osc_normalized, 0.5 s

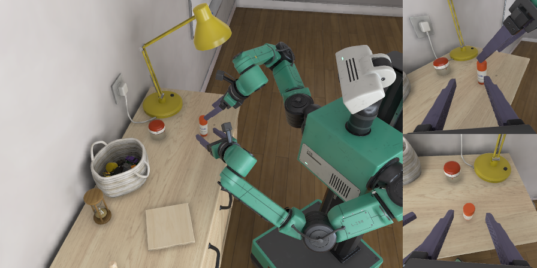R 287 -406 931, 35 -54 -77, -84 -55 0, 62. L 353 -332 910, -8 -94 -34, -100 8 0, 54. Camera 769 367 1717, -35 -62 -70, -85 53 -4

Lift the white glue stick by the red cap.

[-0.001, 0.003, -0.069, 0.000, 0.000, 0.000, -0.55, 0.001, 0.004, -0.068, 0.000, 0.000, 0.000, -0.35]
